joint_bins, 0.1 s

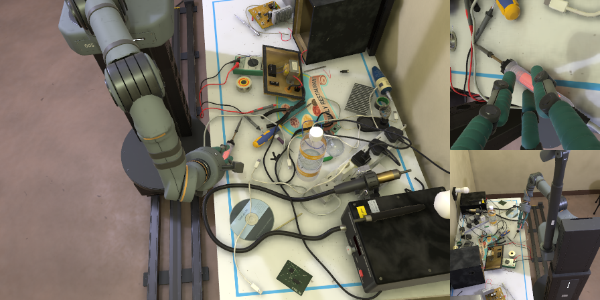R joints -23 2 79 82 18 69 28, 390 299 775, -63 30 -72, 70 62 -35, 24. Torso joints 796. Base. Camera 926 340 1671, -52 -4 -85, 7 99 -9

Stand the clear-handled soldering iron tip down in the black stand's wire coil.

127 128 117 140 130 123 128 0 128 128 128 128
